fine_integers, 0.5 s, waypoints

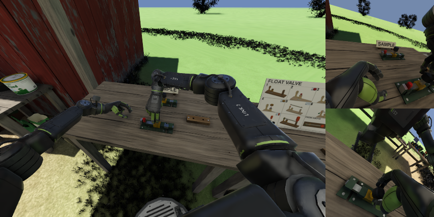R 503 -124 80, 0 3 -100, -85 52 1, 34, tips 15 21 124, 24 70 125, 7 71 125, -10 43 56, -22 42 51. L 614 31 57, -38 -67 -64, -87 50 -1, 34, tips 15 -22 124, 24 -72 126, 6 -72 126, -10 -41 66, -21 -40 60. Base. Head -18 43. Camera 104 -26 537, 69 -23 -68, -31 -95 0
50339,-12418,7963,-15254,27294,344,3444,1529,2133,12411,2382,7035,12547,653,7120,12487,-1022,4321,5581,-2194,4194,5097,61400,3148,5665,11648,-20122,5570,3444,1464,-2215,12429,2364,-7151,12567,586,-7167,12557,-963,-4052,6634,-2106,-3950,5951,0,0,0,-3181,7502

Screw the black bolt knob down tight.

50667,-12459,7916,-23537,20573,371,3658,1558,2160,12408,2382,7224,12546,654,7238,12487,-1008,4153,6382,-2077,3944,5738,61418,3156,5646,11654,-20127,5560,3443,1470,-2225,12430,2359,-7145,12569,584,-7159,12557,-966,-4054,6649,-2081,-3953,5953,13,3,-2,-3169,7501
